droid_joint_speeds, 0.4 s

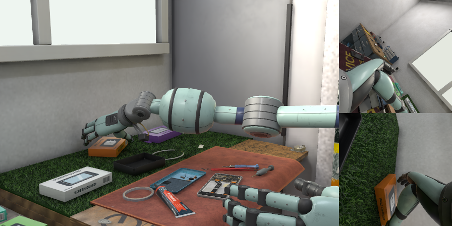R joints 76 49 -53 33 30 -43 -23, 690 -743 32, 1 -77 -64, 100 -1 2, 96, tips 15 -22 118, 21 116 118, 4 116 119, -13 117 116. L joints 37 37 -48 145 -6 -61 138, 464 14 158, 41 -91 -2, -91 -41 -9, 96, tips 15 12 123, 21 -106 124, 4 -106 125, -13 -107 122. Torso joints 158. Camera 643 459 344, -12 -98 -18, -99 12 -1

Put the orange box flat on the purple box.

[-0.05, -0.03, 0.01, -0.06, -0.02, 0.07, 0.02, 0.00, 0.000, 0.000, 0.000, 0.000, 0.000, 0.000, 0.000, 0.000, 0.000, 0.000, 0.000, 0.000, 0.00, 0.00, 0.00, 0.00, 0.00, 0.00, 0.00, 0.00, 0.000, 0.000, 0.000, 0.000, 0.000, 0.000, 0.000, 0.000, 0.000, 0.000, 0.000, 0.000, 0.000]
